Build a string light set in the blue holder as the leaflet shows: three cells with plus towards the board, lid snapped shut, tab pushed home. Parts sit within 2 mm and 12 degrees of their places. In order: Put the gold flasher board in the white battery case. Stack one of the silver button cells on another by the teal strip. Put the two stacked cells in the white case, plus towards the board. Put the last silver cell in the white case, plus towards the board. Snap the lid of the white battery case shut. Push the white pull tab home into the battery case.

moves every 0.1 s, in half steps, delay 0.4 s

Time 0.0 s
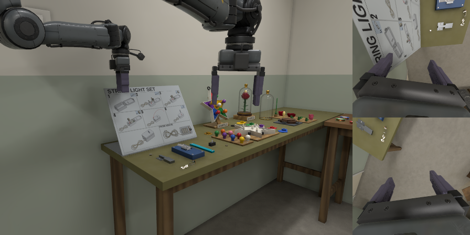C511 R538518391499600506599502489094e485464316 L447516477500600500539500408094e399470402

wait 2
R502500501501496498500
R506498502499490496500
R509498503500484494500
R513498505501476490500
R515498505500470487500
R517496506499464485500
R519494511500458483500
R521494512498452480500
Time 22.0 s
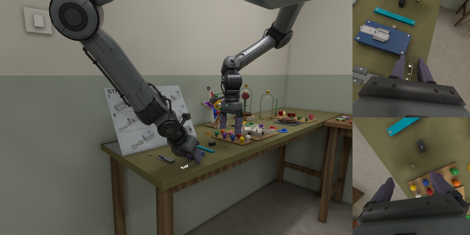C511 R563562489500600500460500592094e622455517 L519576443546573551574500433034e447467380

hold
L500500500500500500497
hold
L500500500500500500497
hold
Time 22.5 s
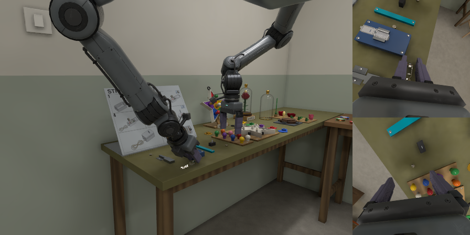C511 R563562489500600500460500592094e622455517 L519576443546573551574500433025e447467380

L500500500500500500497
hold
L500500500500500500497
hold
L500500500500500500497
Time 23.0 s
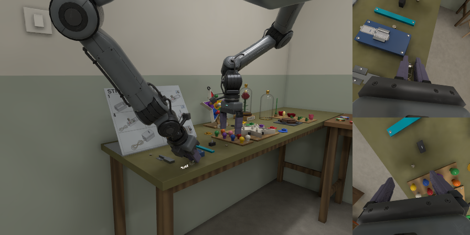C511 R563562489500600500460500592094e622455517 L519576443546573551574500433019e447467380

L500500500500500500497
L500500500500500500497
hold
L500500500500500500497
R500502500500500500460 L500498500
R499514502500500500460 L500486500
R499530504500500500460 L499472502
R498538506 L498462499
R499540508500500500460 L500458500500498500500
R500536506499500502460 L500458506500492500500
R501530504499500502466 L497460514500484500500
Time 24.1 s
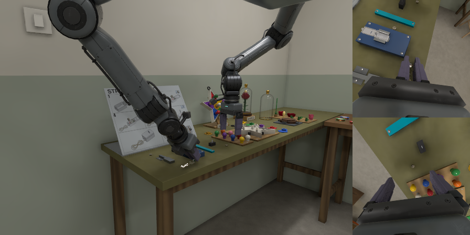C511 R563564490500600500460500592092e621455517 L519574443546573551574500433015e446466380

R501518504 L493474527501468498500
L489492538501452498500
L488500545502442501500
L488502547502438501500e540548499
L485502543502438501500
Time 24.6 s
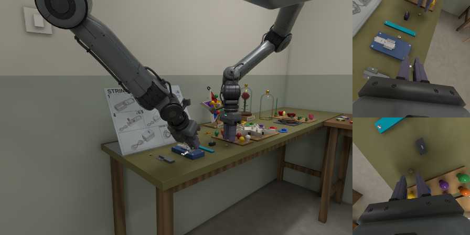C511 R562574491500600500460500592021e620459515 L518563445541573555580500440015e442461376

L483502543502438501500
R500500500 L485502543502438501500
L485502541502438501500
L485500541502438501500
L484500539500438500500
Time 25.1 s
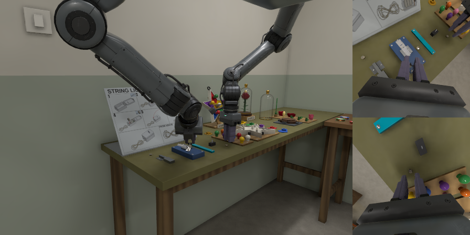C511 R562574491500600500460500592021e619459515 L514563457506572569600500491015e451472375

L488502534500444500500
L491504526502454501500
L494516517501470503500
L497524508499486502500
L499518502
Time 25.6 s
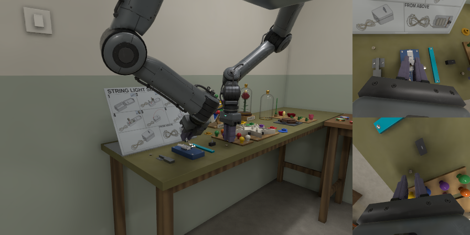C511 R562574491500600500460500592021e619459515 L510563468468572561588499547015e470485382

hold
hold
hold
L500502500
L498506499500502500500
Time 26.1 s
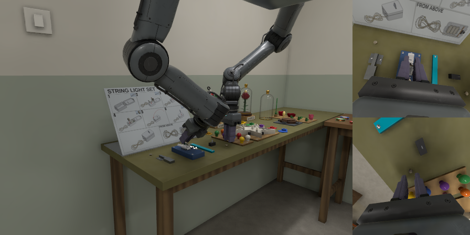C511 R562574491500600500460500592021e619459515 L509567471456572554578500563015e482489388

hold
hold
hold
L502504501
L500506500
L500504500
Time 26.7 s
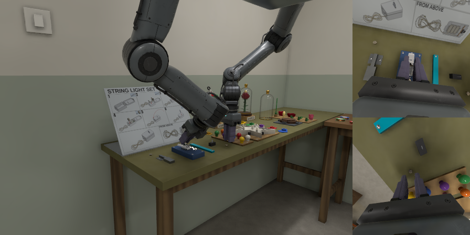C511 R562574491500600500460500592021e619459515 L509568471457572555578500562015e482489387

hold
hold
L500504500
L500506500
L500504500
hold
